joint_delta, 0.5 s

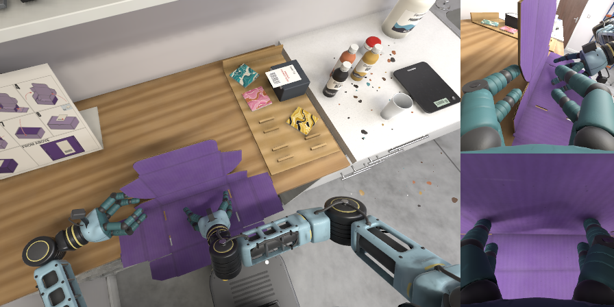R joints 41 4 -87 102 -1 -94 -8, 402 93 927, 67 7 -74, -11 99 0, 112, tips 19 -66 131, 19 67 131, -19 66 131, -19 -66 131. L joints 1 32 16 83 111 -93 19, 445 281 1007, 25 -95 -16, -92 -29 26, 42, tips 19 30 131, 19 -29 132, -19 -30 131, -19 28 132. Torso joints 786. Base. Camera 272 66 1638, 37 -12 -92, -28 -96 1

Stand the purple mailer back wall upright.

R495508497512494490510490t503506502i500500499m500500500r500500500 L512729381547528392197528t500513499i500485500m500487500r500515500 T499 B500500500
